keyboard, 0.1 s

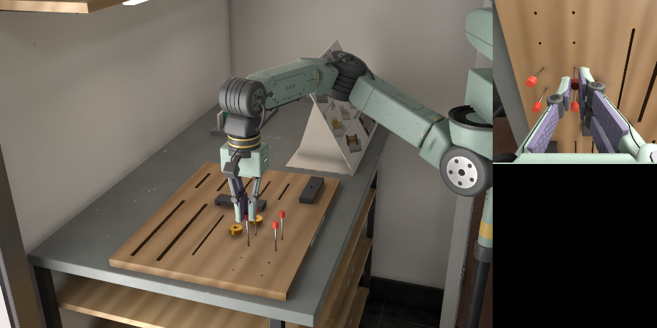R -17 587 1040, 0 100 0, -93 0 36, 9. Base. Camera 690, -1 42 91, 100 3 0

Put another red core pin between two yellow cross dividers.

> a9 r9 w6 e5 x9
